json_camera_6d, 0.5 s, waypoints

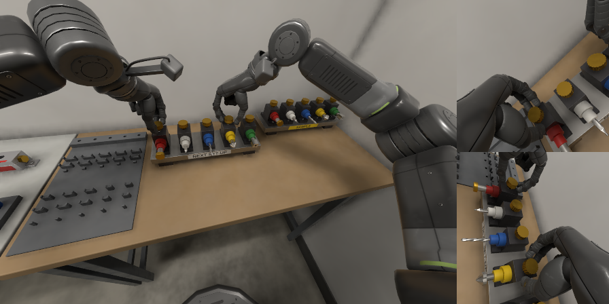R 3 -97 444, -6 69 72, -92 -33 24, 29, tips 14 25 124, 24 68 125, 6 68 125, -10 40 62, -22 41 55. L -188 -72 401, -7 69 72, 8 72 -69, 28, tips 14 -25 124, 24 -69 126, 6 -69 125, -10 -40 61, -21 -40 55. Base. Head -15 31. Camera 361, 7 -69 -72
{"right": {"position": [0.003, -0.097, 0.444], "rotation": [-0.397, 0.645, -0.653, -0.916, -0.325, 0.235], "gripper": 0.029, "thumb": [0.014, 0.025, 0.124], "index": [0.024, 0.068, 0.125], "middle": [0.006, 0.068, 0.125], "ring": [-0.010, 0.040, 0.062], "little": [-0.022, 0.041, 0.055]}, "left": {"position": [-0.188, -0.072, 0.401], "rotation": [0.994, -0.006, 0.106, 0.078, 0.722, -0.687], "gripper": 0.028, "thumb": [0.014, -0.025, 0.124], "index": [0.024, -0.069, 0.126], "middle": [0.006, -0.069, 0.125], "ring": [-0.010, -0.040, 0.061], "little": [-0.021, -0.040, 0.055]}, "base": [0.000, 0.000, 0.000], "head": [-0.256, 0.539]}

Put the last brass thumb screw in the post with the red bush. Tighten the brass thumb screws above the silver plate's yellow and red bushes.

{"right": {"position": [0.003, -0.098, 0.444], "rotation": [0.210, 0.715, -0.667, -0.975, 0.103, -0.197], "gripper": 0.013, "thumb": [0.016, 0.039, 0.121], "index": [0.023, 0.059, 0.124], "middle": [0.006, 0.061, 0.123], "ring": [-0.010, 0.041, 0.065], "little": [-0.021, 0.040, 0.058]}, "left": {"position": [-0.187, -0.073, 0.401], "rotation": [0.764, -0.423, 0.488, 0.641, 0.585, -0.497], "gripper": 0.005, "thumb": [0.017, -0.042, 0.121], "index": [0.023, -0.059, 0.124], "middle": [0.006, -0.060, 0.123], "ring": [-0.010, -0.040, 0.063], "little": [-0.020, -0.039, 0.056]}, "base": [0.000, 0.001, -0.001], "head": [-0.256, 0.539]}
